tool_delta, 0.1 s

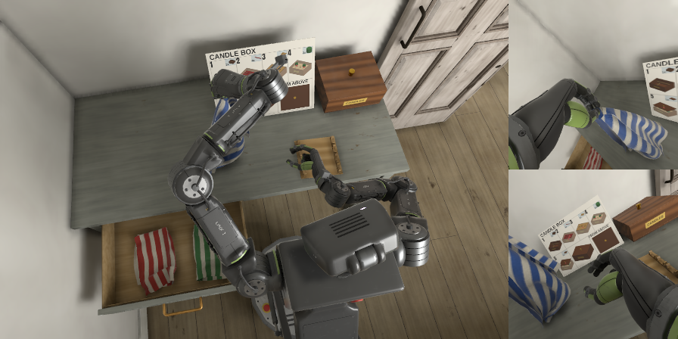R 117 1063 466, -85 42 33, 37 0 93, 28, tips 15 26 124, 24 69 125, 6 69 125, -10 40 66, -21 39 59. L -101 802 551, -28 96 11, 81 29 -51, 0, tips 17 -43 122, 23 -57 125, 6 -54 124, -10 -43 56, -22 -41 51. Base. Camera 2052, -2 93 36, 100 2 0

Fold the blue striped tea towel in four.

R504501508498501500501t500500500i500500500m500499500r500500500l500501500 L500500500t501482492i498511496m500508496r500500500l500500500 B500500500
